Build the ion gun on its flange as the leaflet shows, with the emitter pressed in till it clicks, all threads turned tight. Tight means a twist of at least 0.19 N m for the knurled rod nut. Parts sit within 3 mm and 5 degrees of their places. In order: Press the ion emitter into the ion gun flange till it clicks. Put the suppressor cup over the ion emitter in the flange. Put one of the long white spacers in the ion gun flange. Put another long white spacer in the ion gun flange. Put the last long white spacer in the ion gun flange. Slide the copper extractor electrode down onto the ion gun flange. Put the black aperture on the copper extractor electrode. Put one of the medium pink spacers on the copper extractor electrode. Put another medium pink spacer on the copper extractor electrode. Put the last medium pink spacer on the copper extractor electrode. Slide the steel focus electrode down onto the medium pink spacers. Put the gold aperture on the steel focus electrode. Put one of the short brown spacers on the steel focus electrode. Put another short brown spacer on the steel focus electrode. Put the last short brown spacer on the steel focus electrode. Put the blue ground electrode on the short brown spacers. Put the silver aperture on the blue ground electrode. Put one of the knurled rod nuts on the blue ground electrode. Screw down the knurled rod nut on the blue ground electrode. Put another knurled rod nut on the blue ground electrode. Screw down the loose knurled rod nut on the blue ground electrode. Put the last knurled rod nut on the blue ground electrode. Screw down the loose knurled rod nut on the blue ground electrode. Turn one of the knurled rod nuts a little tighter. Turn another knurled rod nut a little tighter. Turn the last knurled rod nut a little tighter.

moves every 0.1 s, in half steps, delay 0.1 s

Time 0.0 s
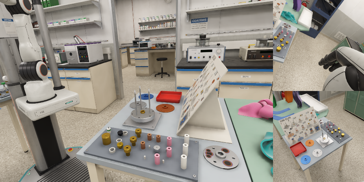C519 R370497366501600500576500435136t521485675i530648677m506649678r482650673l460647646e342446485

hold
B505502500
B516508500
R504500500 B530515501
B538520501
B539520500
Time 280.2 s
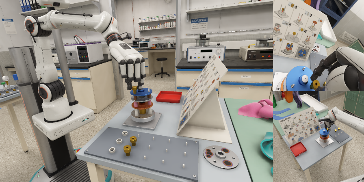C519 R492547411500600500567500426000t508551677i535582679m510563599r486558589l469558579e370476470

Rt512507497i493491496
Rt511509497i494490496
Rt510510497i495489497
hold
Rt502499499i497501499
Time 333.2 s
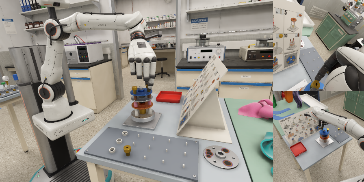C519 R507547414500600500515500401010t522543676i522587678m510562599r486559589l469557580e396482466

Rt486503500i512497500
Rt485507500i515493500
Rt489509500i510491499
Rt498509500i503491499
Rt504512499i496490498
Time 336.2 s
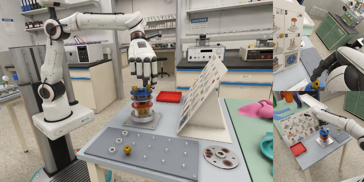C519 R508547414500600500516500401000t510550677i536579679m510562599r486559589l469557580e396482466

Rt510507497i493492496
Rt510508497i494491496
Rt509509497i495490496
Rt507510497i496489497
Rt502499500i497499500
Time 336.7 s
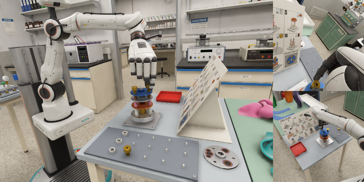C519 R507547414500600500516500401006t520546676i526585678m510562599r486559589l469557580e396482466

Rt500496500i498501500
Rt499494500i499503499
Rt497496500i502502499
Rt491499499i508500499
Rt486504500i514496500
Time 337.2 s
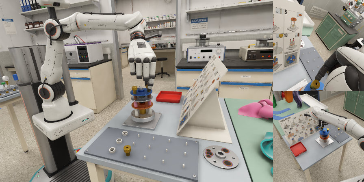C519 R507547414500600500515500401013t521541677i523589678m510562599r486559589l469557580e396482466

Rt484508500i514492500
Rt491509500i509491500
Rt499509499i501491499
Rt505512498i495490497
Rt508514498i494488497
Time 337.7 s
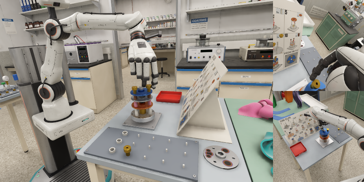C519 R507547414500600500515500401003t506547677i540580678m510562599r486559589l469557580e396482466

Rt508508499i495491497
Ri495492497
Rt508506498i494492496
Rt509506498i493492496
Rt510506497i493492496
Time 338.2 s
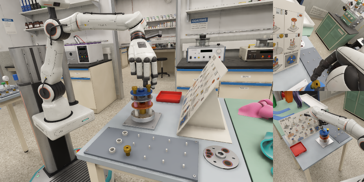C519 R508547414500600500516500401000t510550677i535581679m510562599r486559589l469557580e396482466

Rt511507497i493491496
Rt510508497i494490496
Rt509510497i495489496
hold
Rt501498500i498500500
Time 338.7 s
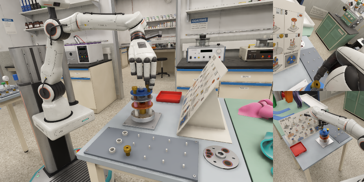C519 R508547414500600500516500401007t521546676i525586679m510562599r486559589l469557580e396482466

Rt499495500i499503500
Rt498495499i500503499
Rt493497499i505501499
Rt487502500i511497500
Rt484507500i515493500
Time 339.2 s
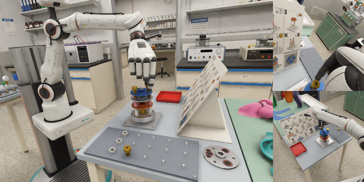C519 R507547414500600500516500401014t520541676i524589678m510562599r486559589l469557580e396482466

Rt487508500i512492500
Rt496509500i505492499
Rt503511499i497490498
Rt508514498i494488497
Rt508510499i494491498
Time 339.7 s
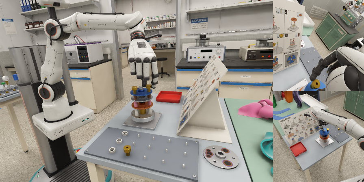C519 R507547414500600500515500401001t506548677i539579678m510562599r486559589l469557580e396482466

Rt507507499i495493498
Rt508506498i495493497
Rt509506498i494493497
Rt510506497i494493496
Rt510507497i493493496
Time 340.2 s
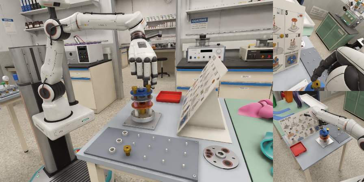C519 R508547414500600500516500401000t511549677i534580679m510562599r486559589l469557580e396482466

Rt510508497i493492496
Rt509509497i494491496
Rt508510497i496490496
Rt503509497
Rt501503498i499494498
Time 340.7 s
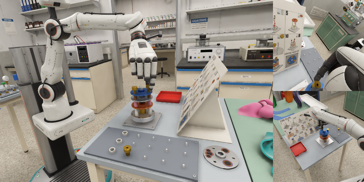C519 R508547414500600500516500401005t522547676i524585678m510562599r486559589l469557580e396482466

Rt499496500i499501500
Rt499494500i499504500
hold
hold
hold
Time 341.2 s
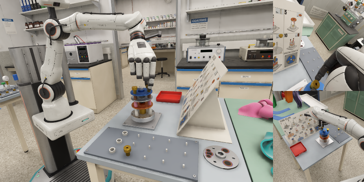C519 R507547414500600500516500401013t522541676i522589678m510562599r486559589l469557580e395482466

hold
Rm500500501
Rt500501501i499501500m499500503r500500503l500499502
Rm499499505r500498505l501498504
Ri499501500m499500503l501498504
R498488498m500500503r500499502l501500502
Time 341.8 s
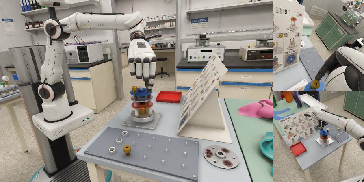C519 R507547414500600500515500401014t521541677i522591678m509561602r486558591l469556582e396482466

R498474498t500499500i500501500l500500501
R494456494500498498500t500495500i500505500
R491444487500496498500
R486450471500492500500t500497500
R481470457500486500500
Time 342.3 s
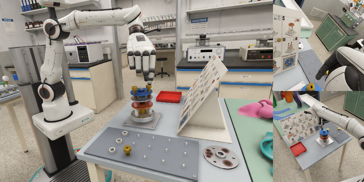C519 R507539413500600500517500401019t521538677i522595678m509562605r486557593l469555584e395482466

R474502446500482500500
R472528438500480500500
R469548432500480498500
R467556428500478498500
R467562424500476498500
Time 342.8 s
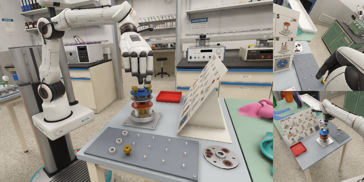C519 R501541398499600501533501406021t521537677i522596678m509562605r486557594l469555584e389480463

R467564424500476496500
R467564424500476496500
R467562426498476496500
R467564424498478498500
R467564424500478498500
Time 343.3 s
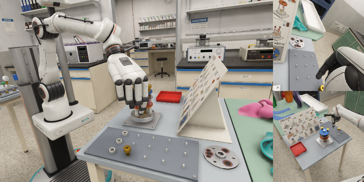C519 R493559377500600501555501417021t521537677i522596678m509562605r486557594l469555584e385480458

R467562428500478498500
R469556434498480496500
R476542450498486496500
R482526467498492498500
R491512485498496498500
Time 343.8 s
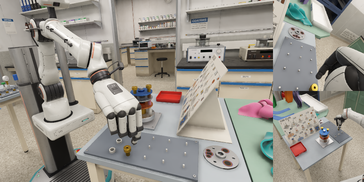C519 R486574359500600501570501429021t521537677i522596678m509562605r486557594l469555584e388483449

hold
R498500500500500500500
hold
hold
R498512502
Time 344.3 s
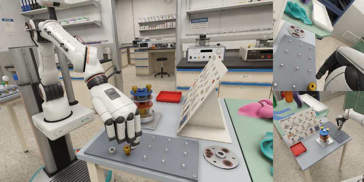C519 R485576357500600501572501430021t521537677i522596678m509562605r486557594l469555584e388483447

R498524502498500500500
R498530502
R498524500
R498512500
hold
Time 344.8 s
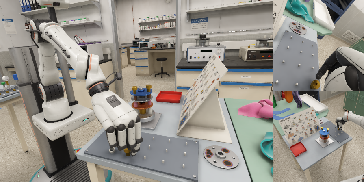C519 R485582357500600500572500430021t521537677i522596678m509562605r486557594l469555584e389484446

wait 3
Rt500506500i500494500
hold
Rt500506500i500494500
Rt500505500i500493500
Rt500504500i500493500
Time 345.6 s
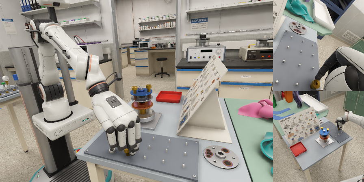C519 R485582357500600500572500430012t521543677i522590679m509561605r486557594l469555584e389484446

Rt500504500i501493500
Rt500502499i501496498
Rt500506498i501493497m500500498r500501498l501500498
Rt500510497i501490496m500499495r500500496l501501496
Rt501511497i501490497r500500496
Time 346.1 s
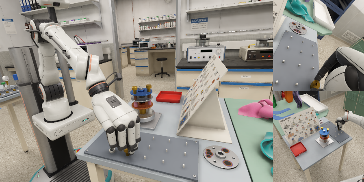C519 R485582357500600500572500430008t521545677i522586678m509562605r486557593l470555584e389484446

Rt501510497m500500495r499500496l501501496
Rm500500495r499500496l501501497
Rr500501496l501501497
Rt501509498m500500496r500501496l500501497
Rm500500496r500501496l500500497
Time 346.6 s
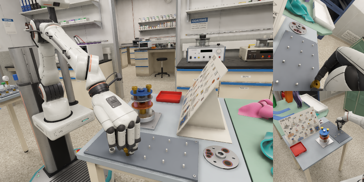C519 R485582357500600500572500430006t521546676i522585678m509561597r486557586l470557578e389484446

R498490502m500500496r500501496l500501497
R498474502m500500496r500501497l500501497
R501454512500496500500
R504438530500494500500m500501497r499502498l500501498
R508428554500492500500
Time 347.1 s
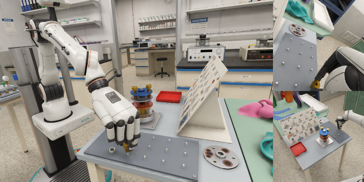C519 R485577358500600500573500431007t521546676i522585678m509562591r486559581l469559573e388483448

R511426573500488500500m500502498
R514428583500486500500
R516430587502484502500
R514428587502484502500
R514428587502484500500
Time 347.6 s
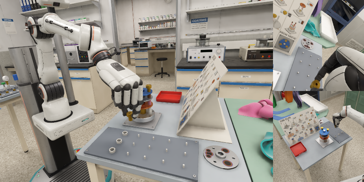C519 R488558377501600499580499440008t521546676i522585678m510564589r486560580l469560572e380478459

R514426587502486500500
R514428585502486502500
R516440589504484502500
R517464595504482500500
R517488599502482500500
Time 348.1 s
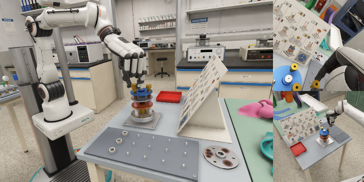C519 R493540401500600499587499451008t521546676i522585678m510564589r486560580l469560572e373477467

R517506599502484500500
R514516583502486500500
R508516558502490500500
R504512530504494500500
hold
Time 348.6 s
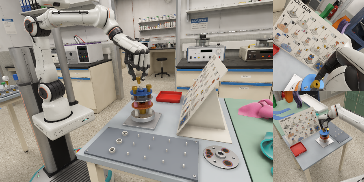C519 R497541424500600499593499464008t521546676i522585678m510564589r486560580l469560572e368476471

hold
hold
hold
R498500500
R498504500
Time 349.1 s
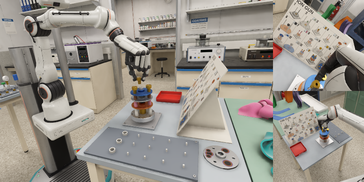C519 R498541425500600501594500465008t521546676i522585678m510564589r486560580l469560572e369476471

R500506500500500502500
R500508500
R498508500502500500500
R498508500
R498506500
